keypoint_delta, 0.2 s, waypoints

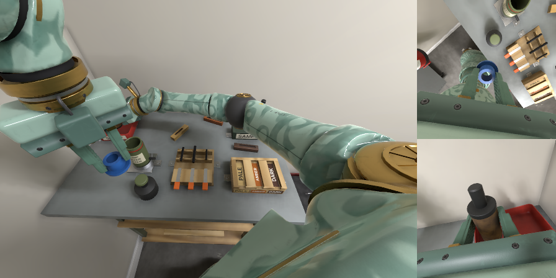R -370 356 450, -95 32 1, 1 1 100, 41. L -164 212 152, 0 100 0, 77 0 64, 29. Base. Head -37 47. Camera 450, 0 73 68, 100 0 0

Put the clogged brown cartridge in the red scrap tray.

R499527499499500511499499491 L501500500476500482520500519 B500499500
